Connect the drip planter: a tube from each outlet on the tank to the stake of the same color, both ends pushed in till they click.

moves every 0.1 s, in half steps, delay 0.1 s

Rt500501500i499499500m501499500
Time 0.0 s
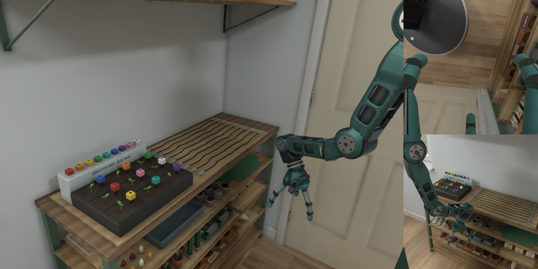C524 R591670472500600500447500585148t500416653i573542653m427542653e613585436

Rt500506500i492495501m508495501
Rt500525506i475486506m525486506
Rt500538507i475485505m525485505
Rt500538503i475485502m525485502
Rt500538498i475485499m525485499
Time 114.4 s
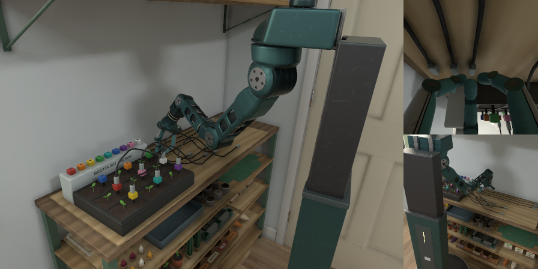C524 R455645531467582454547472417017t500484653i519511652m511494631e518608489

hold
R500504500495504493500
R499508498490508487500
R499512498490508487500
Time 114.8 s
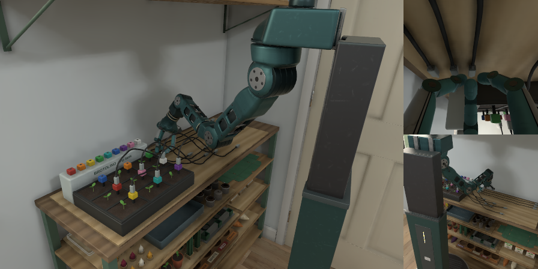C524 R455646531468582452545468416017t500484653i519511652m511494631e517607490

R498514501493506492500
R500518500496502495500
R500518500
R500512500t500499500
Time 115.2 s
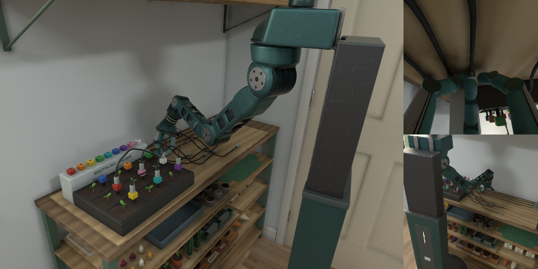C524 R455649530472581449540462417016t500486652i519511652m511494631e515605491

Rt500496500
Rt500494501
Rt500493502
Rt500493503i498499501m501500499
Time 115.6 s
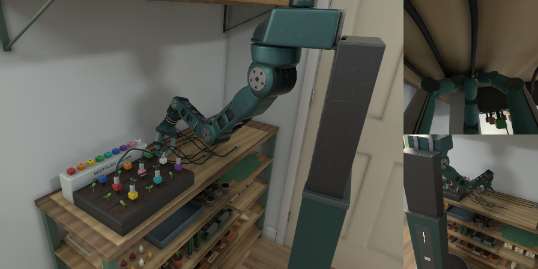C524 R455650530472581449540462417016t500486651i519511652m511494631e515605491

Rt500494502i483490494m507496486
Rt500500502i479488487m509495485
Rt500522493i479488486m507496486
Rt500522493i480488485m503498488
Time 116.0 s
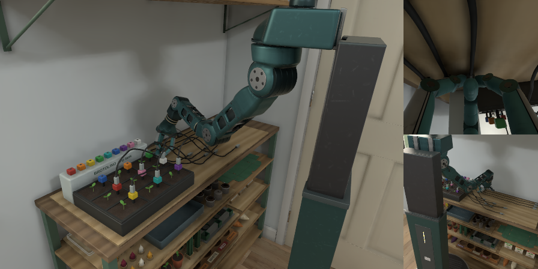C524 R455650530472581449540462417016t500485652i511507650m518490619e515605491

Rm501499490
Rt500517491i478487484m500500491
Rt500516491m499500491
Ri477487483m499501491
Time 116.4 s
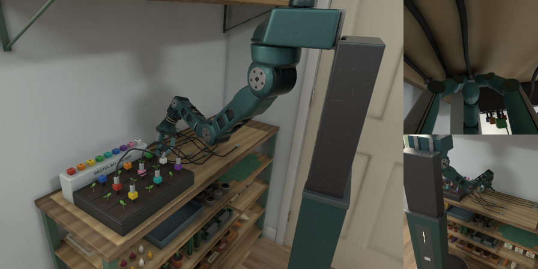C524 R455650531471581449540462417016t500489653i514508651m520489608e515605492

hold
hold
hold
hold
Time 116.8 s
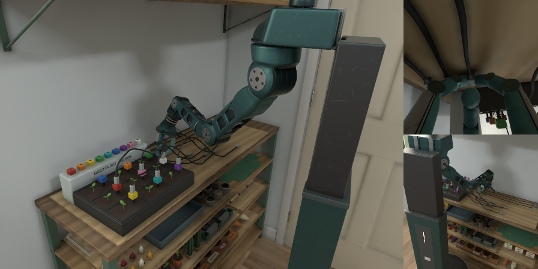C524 R455650531471581449540462417016t500489653i513508650m518489599e515605491

hold
hold
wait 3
R500486496517500500500
R499468492535502501500
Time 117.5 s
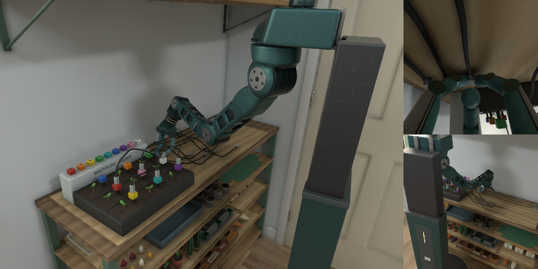C524 R455650531472581449540462417016t500489653i513508650m518489599e515605491

R498446486549504499500
R498430479557506496500
R494418470560510493500
R490412461558514489500
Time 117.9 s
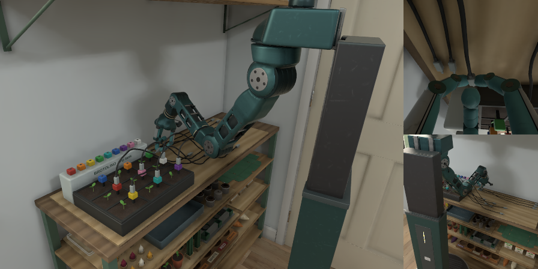C524 R454640529471594480538492408016t500488653i513508650m518489599e517613480

R488414449556520488500
R485422437550524486500
R482436425546528481500
R479450418541532474500
